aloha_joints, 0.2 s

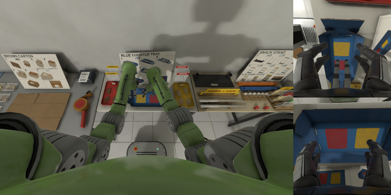R joints -19 0 60 32 36 -111 -35, 527 -44 76, 0 0 -100, 0 100 0, 126, tips 18 -72 147, 18 72 148, -18 73 147, -18 -72 147. L joints -12 6 32 71 54 -140 -114, 526 101 118, 0 0 -100, 100 0 0, 72, tips 18 44 147, 18 -44 147, -18 -44 147, -18 44 147. Torso joints 775. Base. Head 0 62. Camera 101 0 823, 47 0 -88, 0 -100 0
[-0.213, 0.111, 0.563, 1.232, 0.943, -2.442, -1.992, 0.57, 0.018, 0.044, 0.147, 0.018, -0.044, 0.147, -0.018, -0.044, 0.147, -0.018, 0.044, 0.147, -0.333, -0.008, 1.039, 0.567, 0.628, -1.937, -0.607, 1.00, 0.018, -0.072, 0.147, 0.018, 0.072, 0.148, -0.018, 0.073, 0.147, -0.018, -0.072, 0.147, 0.775, 0.000, 0.000, 0.000, 0.001, 1.079]

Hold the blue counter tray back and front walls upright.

[-0.212, 0.128, 0.536, 1.232, 0.936, -2.432, -2.000, 0.57, 0.018, 0.044, 0.147, 0.018, -0.044, 0.147, -0.018, -0.044, 0.147, -0.018, 0.044, 0.147, -0.334, -0.011, 1.096, 0.585, 0.691, -2.055, -0.545, 1.00, 0.018, -0.073, 0.147, 0.018, 0.074, 0.146, -0.018, 0.073, 0.146, -0.018, -0.074, 0.146, 0.778, 0.000, 0.000, 0.000, 0.002, 1.079]
